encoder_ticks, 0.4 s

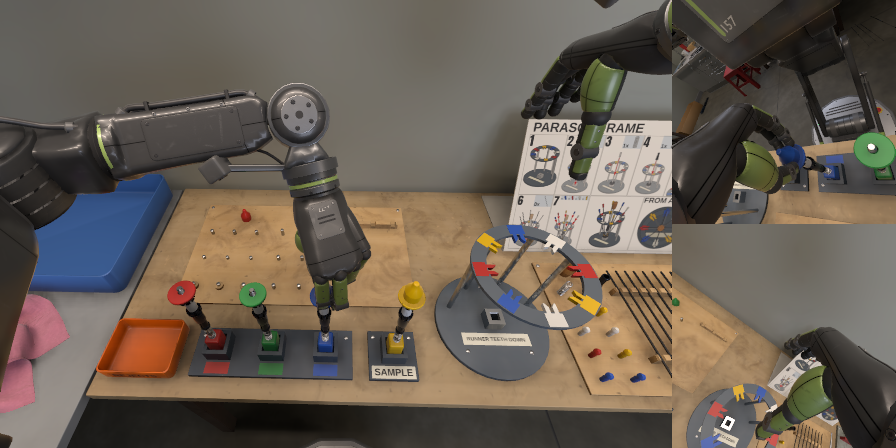R joints 108 63 -70 120 -96 97 -125, 423 -253 412, 0 0 -100, 100 0 0, 96, tips 15 -12 123, 21 106 124, 4 106 125, -13 107 122, -28 104 102. L joints 90 23 -88 99 127 -87 -81, 326 17 236, -1 0 -100, 93 37 -1, 17, tips 16 -30 124, 24 -63 125, 7 -63 125, -11 -42 56, -22 -42 51. Torso joints 425. Base. Head 0 49. Camera 102 -2 626, 66 0 -75, 0 -100 0
3273,2769,1255,3418,956,3149,627,96,15,-12,123,21,106,124,4,106,125,-13,107,122,-28,104,102,3072,2305,1052,3178,3498,1060,1122,17,16,-30,124,24,-63,125,7,-63,125,-11,-42,56,-22,-42,51,425,0,0,2048,2047,2602

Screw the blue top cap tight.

3270,2770,1254,3422,954,3147,631,96,15,-12,123,21,106,124,4,106,125,-13,107,122,-28,104,102,3079,2245,1040,3134,3500,965,978,23,16,-27,124,24,-66,125,7,-66,125,-10,-41,56,-22,-42,51,428,0,0,2048,2047,2602
